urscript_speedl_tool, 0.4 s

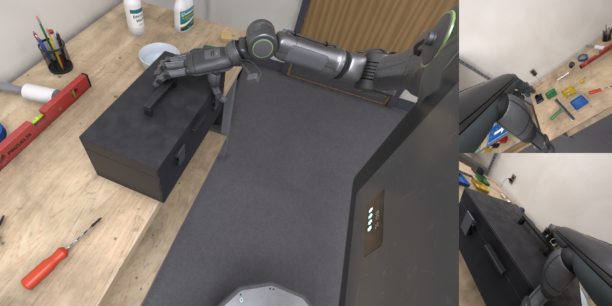R -56 554 621, -30 95 4, -95 -29 -9, 114, tips 18 -39 129, 25 154 125, 5 150 131, -15 151 126, -36 146 103. L -258 79 -198, 0 100 0, 94 0 -35, 114, tips 18 13 147, 25 -124 148, 5 -124 149, -15 -125 145, -33 -123 122. Camera 1610, 8 79 60, 100 -10 0

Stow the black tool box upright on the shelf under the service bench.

speedl(in_tool([-0.007, 0.012, -0.082, 0.00, 0.00, 0.00]), a=5) # right
rq_move(0) # right
set_thumb([0.000, 0.000, 0.000]) # right
set_index([0.000, -0.005, 0.005]) # right
set_middle([0.000, 0.000, 0.000]) # right
set_ring([0.000, 0.000, 0.000]) # right
set_little([0.000, 0.000, 0.000]) # right
speedl(in_tool([0.000, 0.000, 0.000, 0.00, 0.00, 0.00]), a=5) # left
rq_move(0) # left
set_thumb([0.000, 0.000, 0.000]) # left
set_index([0.000, 0.000, 0.000]) # left
set_middle([0.000, 0.000, 0.000]) # left
set_ring([0.000, 0.000, 0.000]) # left
set_little([0.000, 0.000, 0.000]) # left
